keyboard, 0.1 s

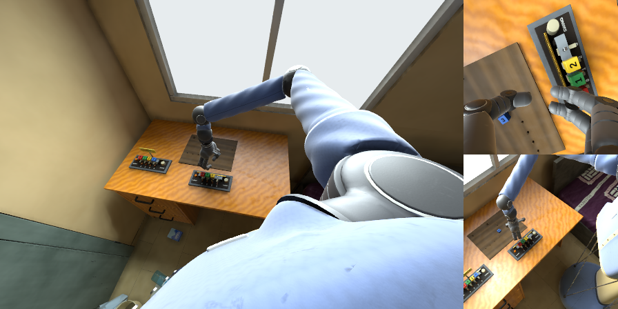R -132 820 549, 2 100 -1, -61 1 -79, 29, tips 0 -26 158, 15 25 160, -15 25 160. Base. Head -30 53. Camera 1666, 0 80 60, 100 0 0

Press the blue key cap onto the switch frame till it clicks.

> a4 f5 w22 e8
